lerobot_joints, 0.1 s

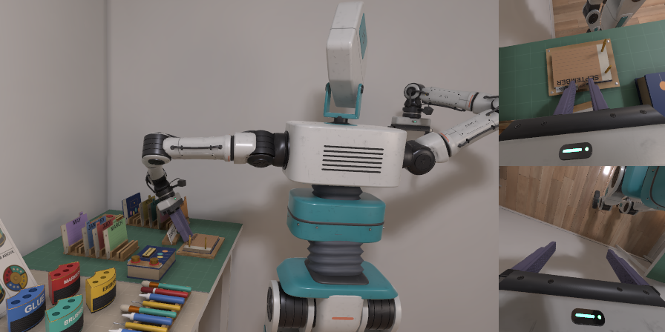R joints 8 119 22 122 -49 98 -141, 285 -335 375, 0 0 -100, 0 100 0, 128. L joints 54 86 -82 81 122 -74 61, 317 469 37, -11 -49 -87, -98 21 0, 31. Torso joints 399. Base. Camera -1027 360 561, 98 -8 -17, -7 -100 6
{"right_j1.pos": 8.3, "right_j2.pos": 118.9, "right_j3.pos": 22.1, "right_j4.pos": 122.4, "right_j5.pos": -49.1, "right_j6.pos": 97.6, "right_j7.pos": -141.1, "right_grip.pos": 100, "left_j1.pos": 53.9, "left_j2.pos": 86.4, "left_j3.pos": -82.4, "left_j4.pos": 81.4, "left_j5.pos": 122.0, "left_j6.pos": -74.0, "left_j7.pos": 60.6, "left_grip.pos": 24, "t1.pos": 399.2, "forward.pos": 0.0, "left.pos": 0.0, "turn_left.pos": 0.0}

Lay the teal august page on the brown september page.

{"right_j1.pos": 8.4, "right_j2.pos": 118.8, "right_j3.pos": 22.0, "right_j4.pos": 122.4, "right_j5.pos": -49.1, "right_j6.pos": 97.6, "right_j7.pos": -141.1, "right_grip.pos": 100, "left_j1.pos": 54.5, "left_j2.pos": 87.2, "left_j3.pos": -81.7, "left_j4.pos": 82.2, "left_j5.pos": 121.8, "left_j6.pos": -75.0, "left_j7.pos": 61.3, "left_grip.pos": 24, "t1.pos": 399.3, "forward.pos": 0.0, "left.pos": 0.0, "turn_left.pos": 0.0}
